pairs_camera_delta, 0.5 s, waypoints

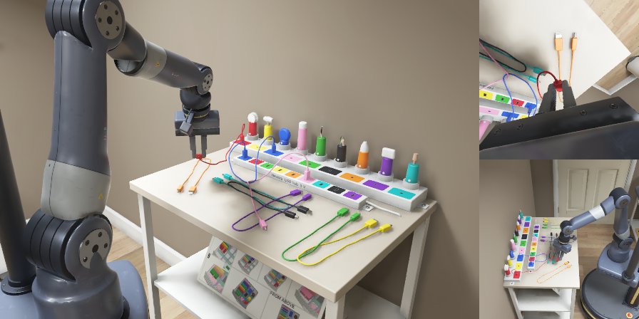R -110 -19 1096, -2 77 63, -100 4 -9, 15. Base. Camera 481, 0 -93 -37

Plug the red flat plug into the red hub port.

position x=+34 y=-11 z=+24 rotation rx=-12.3 ry=+29.6 rz=+14.4 grip=-15 | base forward=+0 left=+0 turn_left=+0.0
